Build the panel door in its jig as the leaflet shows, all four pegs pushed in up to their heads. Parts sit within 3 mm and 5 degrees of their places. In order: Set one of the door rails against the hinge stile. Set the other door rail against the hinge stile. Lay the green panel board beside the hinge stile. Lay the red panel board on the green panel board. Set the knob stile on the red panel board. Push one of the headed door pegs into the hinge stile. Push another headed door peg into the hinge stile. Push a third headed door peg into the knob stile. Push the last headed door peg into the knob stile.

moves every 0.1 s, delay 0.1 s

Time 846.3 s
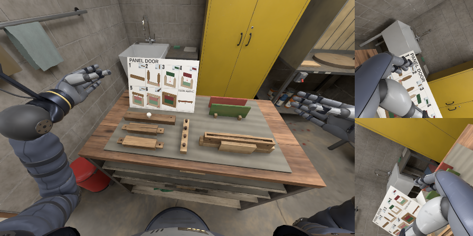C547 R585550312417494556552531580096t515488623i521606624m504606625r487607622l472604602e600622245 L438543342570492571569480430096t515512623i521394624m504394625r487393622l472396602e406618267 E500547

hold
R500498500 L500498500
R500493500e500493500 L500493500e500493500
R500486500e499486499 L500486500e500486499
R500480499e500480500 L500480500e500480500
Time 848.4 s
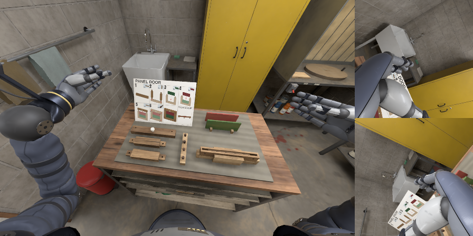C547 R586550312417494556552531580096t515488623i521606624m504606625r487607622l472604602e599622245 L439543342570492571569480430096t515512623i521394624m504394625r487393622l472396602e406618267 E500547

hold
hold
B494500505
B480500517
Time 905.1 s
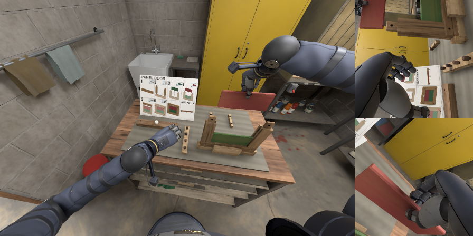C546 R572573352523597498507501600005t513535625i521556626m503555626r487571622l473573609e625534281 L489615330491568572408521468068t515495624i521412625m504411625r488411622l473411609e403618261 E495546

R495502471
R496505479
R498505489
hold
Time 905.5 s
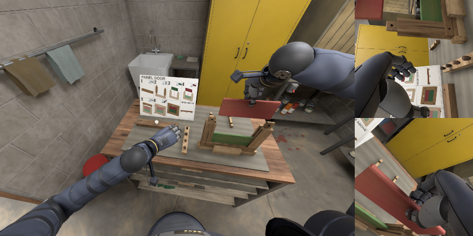C546 R571574343523597497508501600005t513535625i521556626m503555626r487571622l473573609e627536278 L489615330491568572408521468068t515495624i521412625m504411625r488411622l473411609e403618261 E495546

hold
hold
R498500499502500500500
R497501498505501500500
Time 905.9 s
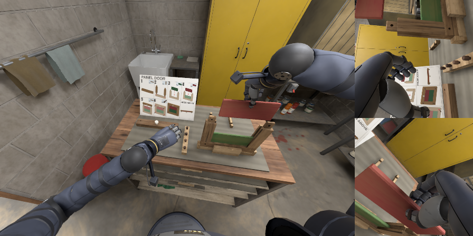C546 R571575343523597498508500600005t513535625i521556626m503555626r487571622l473573609e627536277 L489615330491568572408521468068t515495624i521412625m504411625r488411622l473411609e403618261 E495546

R498502498506501500500
R498504498505501500500
R499505499503501500500
R499506500
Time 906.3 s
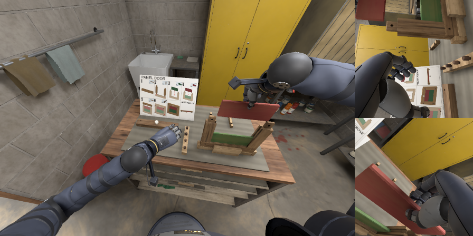C546 R570576342523597504509493599005t513535625i521556626m503555626r487571622l473573609e628537277 L489615330491568572408521468068t515495624i521412625m504411625r488411622l473411609e403618261 E495546

R500506500
R500507500
R500509500
R500511500
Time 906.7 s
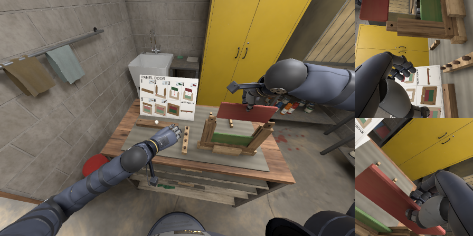C546 R570580342523597504509493599005t513535625i521556626m503555626r487571622l473573609e628538277 L489615330491568572408521468068t515495624i521412625m504411625r488411622l473411609e403618261 E495546

R500512500
R500511499
R499506499
R499502500
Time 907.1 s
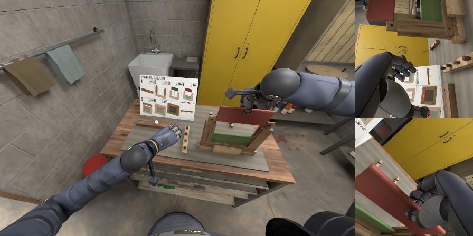C546 R570584342523597504509493599005t513535625i521556626m503555626r487571622l473573609e628540277 L489615330491568572408521468068t515495624i521412625m504411625r488411622l473411609e403618261 E495546

hold
hold
R501502500501500499500
R501504499
R501505499
